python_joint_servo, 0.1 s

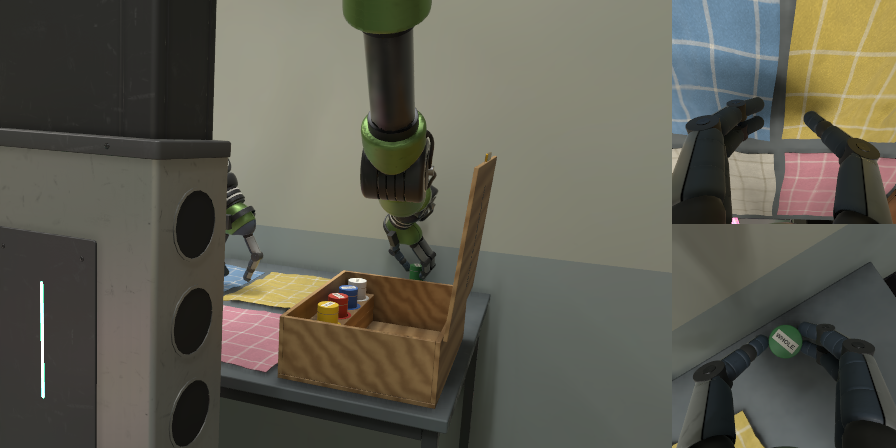R joints -8 35 50 30 -41 94, 823 -126 849, 47 -21 -86, -41 -91 0, 33, tips 0 -26 145, 12 24 147, -12 25 147. L joints 8 14 87 41 -102 89, 575 219 847, 0 0 -100, -1 -100 0, 44, tips 0 31 146, 12 -30 147, -12 -30 147. Torso joints 670. Base. Camera -559 -438 1200, 92 35 -18, 36 -93 5
right.servo_j([-0.134, 0.611, 0.864, 0.532, -0.722, 1.649])
right.gripper.move(0.033)
right.move_thumb(0.000, -0.026, 0.145)
right.move_index(0.012, 0.024, 0.147)
right.move_middle(-0.012, 0.025, 0.147)
left.servo_j([0.145, 0.236, 1.524, 0.710, -1.788, 1.555])
left.gripper.move(0.044)
left.move_thumb(0.000, 0.031, 0.146)
left.move_index(0.012, -0.030, 0.147)
left.move_middle(-0.012, -0.030, 0.147)
torso.move(0.670)
base.move(0.000, 0.000, 0.000)

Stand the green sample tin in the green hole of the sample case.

right.servo_j([-0.134, 0.611, 0.865, 0.539, -0.724, 1.641])
right.gripper.move(0.013)
right.move_thumb(0.000, -0.020, 0.145)
right.move_index(0.012, 0.017, 0.147)
right.move_middle(-0.012, 0.019, 0.147)
left.move_index(0.012, -0.031, 0.147)
left.move_middle(-0.012, -0.031, 0.147)
